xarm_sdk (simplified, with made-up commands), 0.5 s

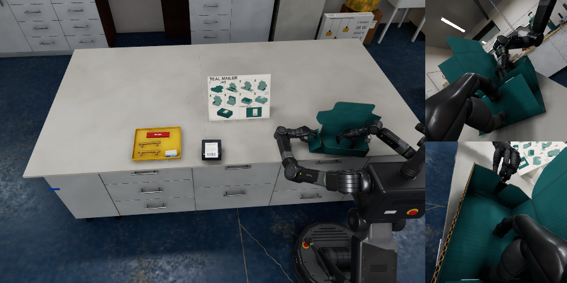R 501 -17 17, 1 1 -100, 47 88 1, 66, tips 14 3 124, 23 84 125, 7 85 125, -10 41 65, -22 39 59. L 524 198 41, 5 -71 -71, -5 70 -71, 28, tips 15 -27 123, 24 -71 125, 6 -70 125, -10 -40 66, -21 -39 59. Base. Camera -690 865 1466, 65 -2 -76, -3 -100 0
right.set_servo_cartesian([501.3, -16.9, 16.6, 179.4, 0.2, 151.8])
right.set_gripper_position(584)
right.move_thumb(13.6, 3.4, 123.8)
right.move_index(22.9, 83.5, 125.0)
right.move_middle(6.6, 85.2, 124.7)
right.move_ring(-9.7, 40.5, 65.1)
right.move_little(-21.6, 39.2, 58.8)
left.set_servo_cartesian([524.2, 197.5, 41.4, -134.9, 0.0, -175.6])
left.set_gripper_position(249)
left.move_thumb(15.4, -27.5, 123.3)
left.move_index(23.5, -70.8, 124.7)
left.move_middle(6.3, -70.5, 124.7)
left.move_ring(-9.6, -39.7, 65.8)
left.move_little(-21.5, -39.2, 58.9)
base.move(0.0, 0.0, 0.0)

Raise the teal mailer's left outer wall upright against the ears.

right.set_servo_cartesian([498.3, -18.8, -1.1, 180.1, -0.3, 151.8])
right.set_gripper_position(568)
right.move_thumb(15.0, 7.9, 124.4)
right.move_index(23.4, 86.5, 125.4)
right.move_middle(6.6, 86.9, 125.6)
right.move_ring(-9.8, 40.5, 64.3)
right.move_little(-21.2, 39.3, 58.5)
left.set_servo_cartesian([526.0, 206.4, 32.7, -128.2, 0.0, -175.4])
left.set_gripper_position(416)
left.move_thumb(15.2, -15.1, 124.2)
left.move_index(23.6, -80.7, 125.9)
left.move_middle(6.3, -78.6, 125.2)
left.move_ring(-9.7, -39.7, 65.7)
left.move_little(-21.5, -39.2, 60.0)
base.move(0.0, 0.1, 0.0)
